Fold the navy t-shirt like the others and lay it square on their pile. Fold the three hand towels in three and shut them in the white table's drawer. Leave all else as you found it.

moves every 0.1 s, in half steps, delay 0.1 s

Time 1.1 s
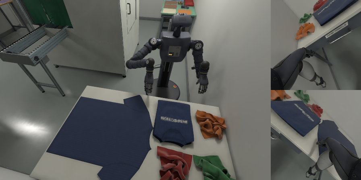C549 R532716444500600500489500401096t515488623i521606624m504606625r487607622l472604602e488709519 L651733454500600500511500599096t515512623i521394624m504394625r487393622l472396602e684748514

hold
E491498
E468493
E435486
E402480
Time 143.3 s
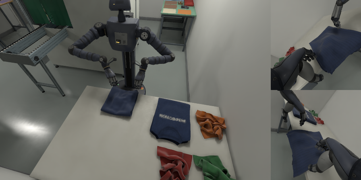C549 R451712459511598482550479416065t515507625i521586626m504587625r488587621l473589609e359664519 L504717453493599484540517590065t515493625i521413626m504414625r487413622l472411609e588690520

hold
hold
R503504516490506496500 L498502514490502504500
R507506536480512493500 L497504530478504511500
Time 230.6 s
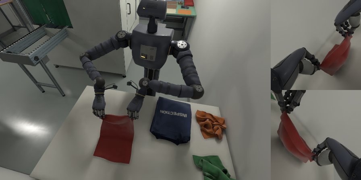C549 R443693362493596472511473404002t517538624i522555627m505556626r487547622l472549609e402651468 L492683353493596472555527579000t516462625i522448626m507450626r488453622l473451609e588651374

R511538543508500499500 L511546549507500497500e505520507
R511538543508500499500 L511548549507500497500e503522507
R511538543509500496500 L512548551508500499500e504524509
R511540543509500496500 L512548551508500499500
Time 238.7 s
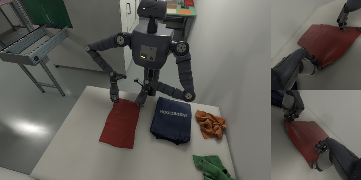C549 R458732425502597475510475404040t515519624i521574625m504574625r488575622l473577609e402659513 L506730408500600500556500583000t516462625i522448626m507450626r488453622l473451609e591681390

R500494500516500502500
R503496501516500502500t500501500
R503500501516500502500t500504500
R503508501518500501500t500505500
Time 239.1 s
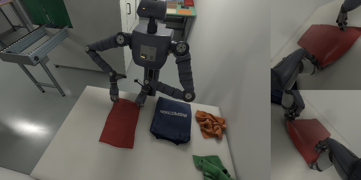C549 R458731425501599485510485402045t515514625i521574625m504574625r488575622l473577609e401658510 L506730408500600500556500583000t516462625i522448626m507450626r488453622l473451609e591681390

R501514502518500501500
R500514500513500501500
R500508500507500501500
Rt500500499
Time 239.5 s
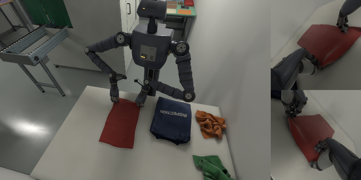C549 R459733426500600497510497401040t515519625i521574625m504574625r488575622l473577609e401660506 L506730408500600500556500583000t516462625i522448626m507450626r488453622l473451609e591681390

hold
hold
Rt500504500i500495500m500495500r500495500l500495500
hold
Ri500495500m500495500r500495500l500495500
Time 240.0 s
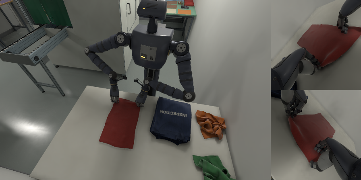C549 R459733426500600498510498401038t515520624i521573625m504573625r488574622l473576609e401660505 L506730408500600500556500583000t516462625i522448626m507450626r488453622l473451609e591681390

Rt500504500i500495500m500495500r500495500l500495500
Ri500495500m500495500r500495500l500495500
Rt500504500i500494500m500495500r500495500l500495500
Rt500504500i500494500m500495500r500495500l500495500
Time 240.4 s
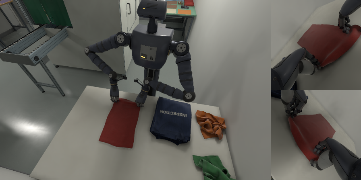C549 R459733426500600498510498401027t515524624i521567626m504567625r488567622l472569609e401660505 L506730408500600500556500583000t516462625i522448626m507450626r488453622l473451609e591681390

Rt500504500i500494500m500495500r500495500l500495500
Rt500504500i500494500m500495500r500495500l500495500
Rt500504500i500494500m500495500r500495500l500495500
Rt500505500i500493500m500495500r500494500l500495500
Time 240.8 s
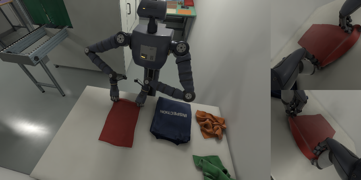C549 R459733426500600498510498401017t515528624i521560626m504561625r488560622l472562609e401660505 L506730408500600500556500583000t516462625i522448626m507450626r488453622l473451609e591681390

Rt500505500i500493499m500495500r500494500l500495500
R500502500t500505500i500492499m500494500r500494500l500495500
Rt500505500i500493499m500494500r500494500l500495500
Rt500506500i500493499m500494500r500494500l500495500
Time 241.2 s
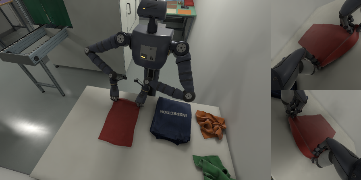C549 R459733426500600498510498401006t515533625i521554626m504555626r488553622l472556609e401660505 L506730408500600500556500583000t516462625i522448626m507450626r488453622l473451609e591681390

Rt499507499m500493499l500495500
Rt500513496i499491497m500495497
Rt502527490i498484493m501492495
Rt504538483i497478490m501489494
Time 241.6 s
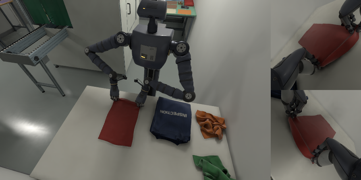C549 R459733426500600498510498401003t516533626i522551626m503552627r487548622l472550609e401660505 L506730408500600500556500583000t516462625i522448626m507450626r488453622l473451609e591681390

Rt504537482i497478489m501488494
hold
hold
hold
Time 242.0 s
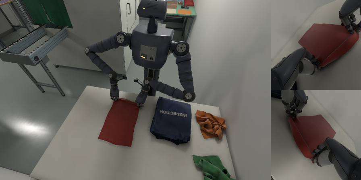C549 R459733426500600498510498401001t515536625i522552626m501552626r487548622l472549609e401660505 L506730408500600500556500583000t516462625i522448626m507450626r488453622l473451609e591681390

R496492495502500499500 L500494500502500499500
R495480487504500500500 L501490502
R495474483504500500500 L503488501504500498500
R494474481504500498500 L503488501
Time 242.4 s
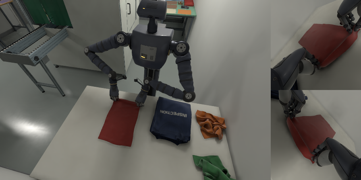C549 R458731425500600500510500401001t515536625i522552626m501552626r487547622l472549609e400659504 L506729408500600501556499583000t516462625i522448626m507450626r488453622l473451609e591681390

R494474481504500498500 L502486499504500500500
R494476479506500500500 L502484499
R495478476508500499500 L500484496506500498500
R493478473508500499500e495490472 L498484490507500497500
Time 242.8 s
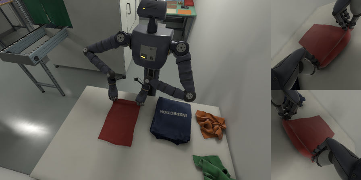C549 R457726421501600504510504401001t515536625i522552626m501552626r487547622l472549609e399658501 L506726408501600504556497583000t516462625i522448626m507450626r488453622l473451609e592680389

R491478471508500499500e496488469 L495484483510500498500
R491480471510500498500 L495482476510500498500
R492480469510500498500t504536482 L494482470509500496500
R490480465508500499500 L493480466507500497500
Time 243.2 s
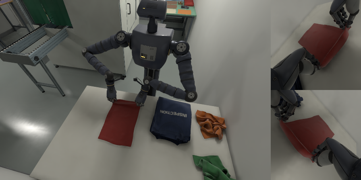C549 R455721415502599511510510401001t515536625i522552626m501552626r487547622l472549609e399656494 L505722404503599510556490582000t516462625i522448626m507450626r488453622l473451609e592677387

R489480463507500497500 L492480460508500499500
R489482463509500496500 L490480454510500498500e503472481
R491482461510500498500 L488480449510500498500e501470480
R489484461508500499500 L489480451507500497500
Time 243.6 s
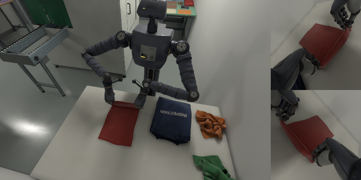C549 R453717407505598517511517402001t515536625i522552626m501552626r487547622l472549609e399655487 L503718396504598517556484581000t516462625i522448626m507450626r488453622l473451609e593672384

R492490475 L494486468506500498500
R497496493502500499500
hold
hold
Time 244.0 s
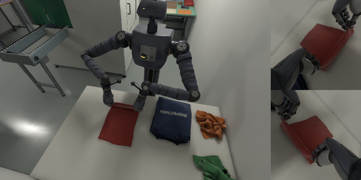C549 R452715403505598520511519403001t515536625i522552626m501552626r487547622l472549609e400655482 L502715390505598520556480581000t516462625i522448626m507450626r488453622l473451609e592668381

R500500500
hold
hold
hold
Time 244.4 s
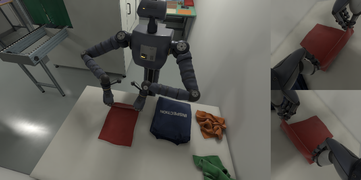C549 R452715403505598520511519403001t515536625i522552626m501552626r487547622l472549609e400655482 L502715390505598520556480581000t516462625i522448626m507450626r488453622l473451609e592668381

hold
R492508481506500500500 L495506483506500500500
R485516463512500497500 L489514463512500497500
R484518455516500496500 L486518454516500496500
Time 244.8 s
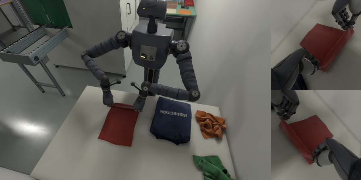C549 R451716401506597523511522403001t515536625i522552626m501552626r487547622l472549609e400656481 L501716389506597523556478580000t516462625i522448626m507450626r488453622l473451609e592668381

R485518457516500496500 L486520454516500496500
R488518464516500496500 L488520460516500496500
R489518468514500498500 L490518465514500497500
R490520470511500500500 L492518469512500497500
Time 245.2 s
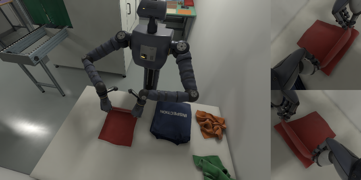C549 R449720393509594534512533406001t515536625i522551626m501552626r487547622l472549609e403658471 L498720380509594534555467577000t516462625i522448626m507450626r488453622l473451609e590668381

R491522471508500499500 L494522470508500499500
R491524473506500498500 L492524471506500500500
R492522475504500498500 L494524474506500498500
R494524479504500500500 L495524476506500498500
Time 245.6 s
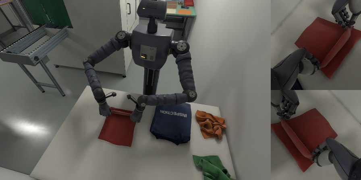C549 R447725387510591540512538409001t515535625i522551626m501552626r487547622l472549609e407660464 L496725374510591540555461574000t516462625i522448626m507450626r488453622l473451609e587668381

R493524483506500500500 L496522480504500498500
R496516491 L497514488502500499500
Re500494496
hold
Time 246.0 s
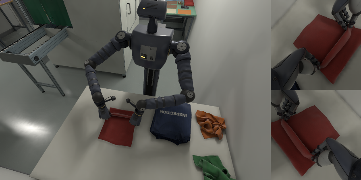C549 R446729384511590543513542410001t515535625i522551626m501552626r487547622l472549609e410662459 L496729371511590542554459573000t516462625i522448626m507450626r488453622l473451609e584669381

hold
Rt504536483 L502500499
Rt503531486i497482492m503491495r500503500l500503500 Lt502468485i498516493m498507496r499497500l499497501
Rt501511495i499502499m502504498r499511501l498511501 Lt500489495i499500498m498495499r499487501l497488502
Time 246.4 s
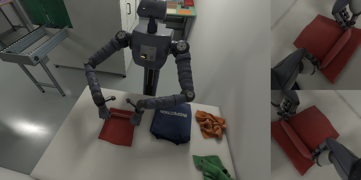C549 R446729384511590543512541410001t516535625i522551626m501552626r487547622l472549609e410661459 L496729371511590542554459573000t517462625i522448626m507450626r488453622l473451609e584669381

Rt499489499i499516500m502518499r499520501l499523501 Lt498512499i498485501m499481500r499478501l499476501
Rt499483500i499520500m501517500r500520500l501523500 Lt498520500i497481500m499477500r500477500l500477499
Rt499480501i499518499m502515500 Lt499524500i497482499m499480500l502486498
Rt500490500m501509500r501508499l501507499 Lt500512500i499489499m499491500r501492499l501493499
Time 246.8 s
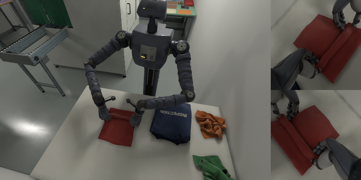C549 R446729384511590543512541410029t515524624i521568626m503568626r487568623l472573610e410661459 L496729371511590542554459573028t515474625i522432626m505430626r487430622l471427610e584669381

Rt500498500r500505499 Lt500503500i499496500m499498500
Ri500501500m500502500 Lm500501500
Rr500502500 Li500501500
hold
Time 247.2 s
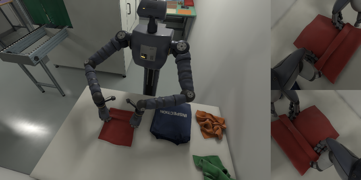C549 R446729384511590543512541410041t515519625i521575625m504575625r487574621l472577609e410661459 L496729371511590542554459573041t515481625i521425626m504425625r488425622l472423610e584669381

hold
R502500506488500503500 L497500508488500503500
R506500510476500505500 L495502515479500506500e512502502
R508500514473500507500 L495502519473500507500e514502503
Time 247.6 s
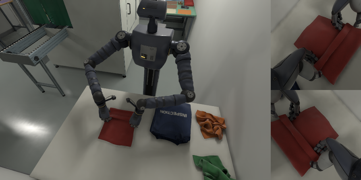C549 R446729384509592537512536408041t515519625i521575625m504575625r487575622l472577609e409661460 L495729372510592537555464575040t515481625i521426626m504425625r488425622l472423610e584670381

R508502514473500507500 L494500517473500507500
R506502510473500507500 L494502513473500507500
R507504508473500507500 L497504508473500507500
R506504504474500506500 L496504506474500506500
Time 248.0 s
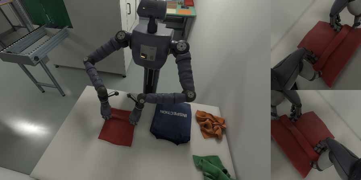C549 R448729386504598518511517402041t515519625i521575625m504575625r487575622l472577609e406662470 L494729374505598518556483581040t515481625i521426626m504426625r488425622l472423610e587671382

R506504504476500505500 L496502506475500508500
R507502501476500505500 L494504507477500507500
R506504500474500506500 L495504504476500505500
R504504498474500506500 L496504502476500505500
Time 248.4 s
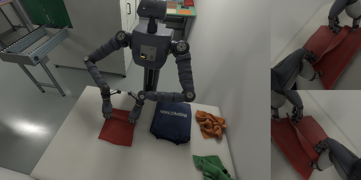C549 R449730386500600500510500401041t515519625i521575625m504575625r487575622l472577609e405664476 L493730375500600500557500582040t515481625i521426626m504426625r488425622l472423610e588674384

R502502499477500507500 L498502501476500505500
R502500495486500503500 L497500497484500504500
R500500489 L496502491e497496497
R497500482 L496500480
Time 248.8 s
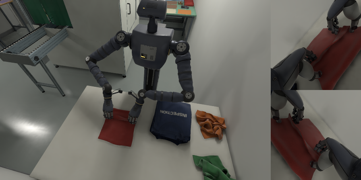C549 R449730384497599486510487401041t515519625i521575625m504575625r487575622l472577609e405668481 L492730374496599486556513582040t515481625i521426626m504426625r488425622l472423610e588677386

R495500476 L494500474
R492500471 L492500471
R491500467 L493498466
R489500463 L491498461
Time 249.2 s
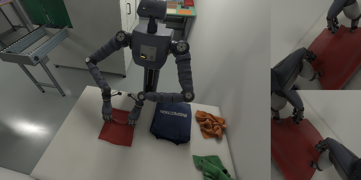C549 R448731379497599487510487401041t515519625i521575625m504575625r487575622l472577609e406668478 L490731368496599487556513582040t515481625i521426626m504426625r488425622l472423610e587675385

R490500459 L490500459
R491500456e509496464 L489500457
R488498455e509494464 L488500455
R487498453e511494463 L487500453
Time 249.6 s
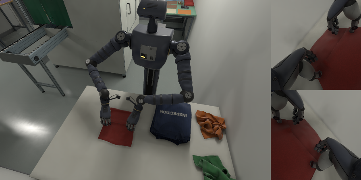C549 R445731370497599487510487401041t515519625i521575625m504575625r487575622l472577609e408668471 L488731359497599487556513582040t515481625i521426626m504426625r488425622l472423610e585674384

R487500453e513496462 L490498454
R485494452502504499500e514492460 L491494452504496500500e482482488
R484490450506508498500 L490490448506492500500
R481482447507510497500 L490482444508490499500
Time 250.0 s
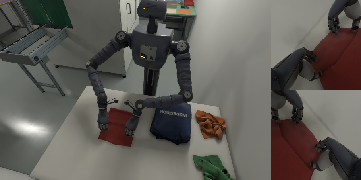C549 R442730360497599488508488401041t515519625i521575625m504575625r487575622l472577609e411666463 L486730349497599489555511583040t515481625i521426626m504426625r488425622l472423610e582671382

R476478445510510498500 L493476440510490498500
R471470440510510498500 L493470436510490498500
R472470442507510497500 L494472438508492499500
R483480464504506498500 L495482461
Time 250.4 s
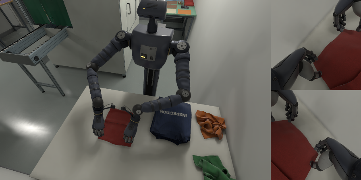C549 R437725348499600496501496400041t515519625i521575625m504575625r487575622l472577609e415663452 L484725336499600496549504587040t515481625i521426626m504426625r488425622l472423610e576666380

L499494487500498500500
hold
hold
R497520499502500499500 L500518496502500499500
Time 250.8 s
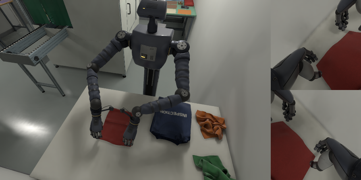C549 R436723345499600497499497400041t515519625i521575625m504575625r487575622l472577609e418661448 L484723333499600496548504588040t515481625i521426626m504426625r488425622l472423610e573664379

R496538495504500498500 L500538489504500498500e486506503
R498542494504500498500 L500542489506500500500e484506504
R497530497504500500500 L501532491
R497520499 L501522497502500499500
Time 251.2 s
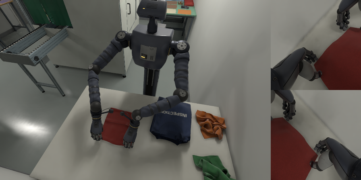C549 R435730344500600499499499400041t515519625i521575625m504575625r487575622l472577609e420663446 L484730331500600500548500588040t515481625i521426626m504426625r488425622l472423610e571665380

R500514500 L501516502
R501510502 L500510500
R500508500 L500506500
R500504500 L500504500
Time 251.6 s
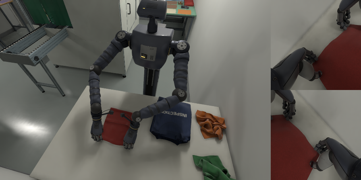C549 R435733345500600500499500400041t515519625i521575625m504575625r487575622l472577609e422664445 L484733331500600500548500588040t515481625i521426626m504426625r488425622l472423610e570667381

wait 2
Li501499500
Rt500505500i500496500m500496500r500495500l501497500 Lt500495500i500505500m500504500r500504500l500503500
R501500502t500506500m500495500l501496500 L503502501t500494500i500506500m500505500r500505500l500504500
R500500504i500495500m500495500r500495500l500496500 L503502503i500506500m500505500r500505500
